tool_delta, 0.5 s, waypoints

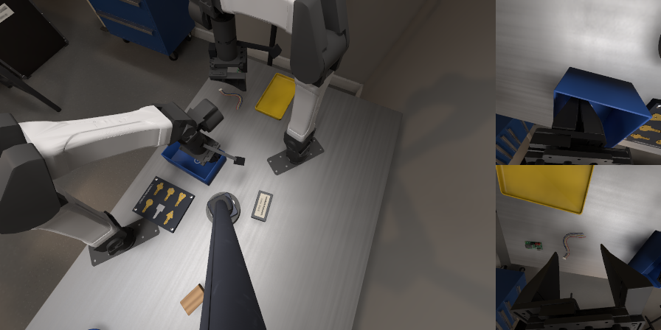R -10 479 482, 2 100 1, -4 2 -100, 75. L -103 590 249, 2 98 19, -51 17 -84, 0. Camera 619, 0 93 36, 100 0 0

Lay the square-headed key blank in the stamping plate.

R500500500500500500500 L500501511500499501500
